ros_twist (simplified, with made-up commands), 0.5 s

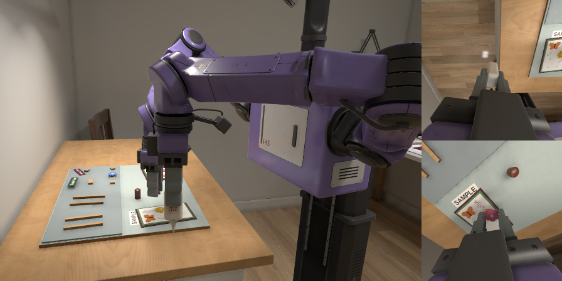R 446 -125 908, 0 -1 -100, -55 -84 1, 29. L 490 170 1023, 0 0 -100, -36 -93 0, 23. Base. Camera 664 687 1268, -41 -88 -25, -91 42 4

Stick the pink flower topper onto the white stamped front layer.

right_twist: {linear: {x: -0.033, y: 0.084, z: -0.040}, angular: {x: 0.01, y: 0.00, z: -0.01}}
right_gripper: {position: 0.026}
left_twist: {linear: {x: 0.000, y: 0.000, z: 0.000}, angular: {x: 0.00, y: 0.00, z: 0.00}}
left_gripper: {position: 0.000}
cmd_vel: {linear: {x: 0.000, y: 0.000}, angular: {z: 0.000}}
